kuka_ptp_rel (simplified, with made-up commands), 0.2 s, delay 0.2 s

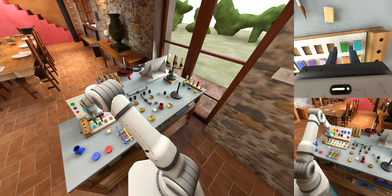R joints -46 50 82 -1 48 19, 504 454 66, 1 0 -100, -46 89 0, 33. Torso joints 448. Base. Camera 5 138 745, 72 -11 -68, -15 -99 0

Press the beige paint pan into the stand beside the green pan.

PTP_REL {A1 0.02, A2 -2.93, A3 7.89, A4 0.01, A5 -4.75, A6 2.73}
GRIP(43.8)
